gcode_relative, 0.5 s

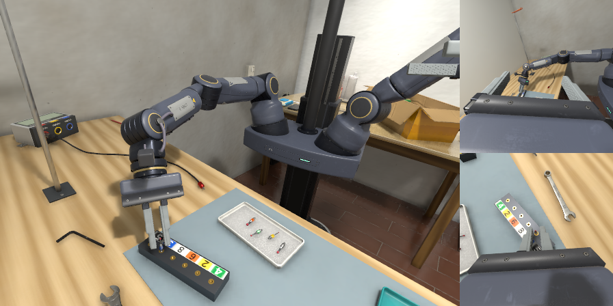R 779 -45 48, 36 53 -77, 83 -56 0, 14. L 457 279 389, 27 -96 -7, -92 -23 -32, 110. Camera 994 224 405, -77 -46 -45, -54 84 7

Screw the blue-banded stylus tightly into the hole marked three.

T1 G91 G1 X-0.4 Y0.1 Z-0.2 A0.2 B0.0 C1.0 S11.8
T2 G91 G1 X0.0 Y0.6 Z-0.1
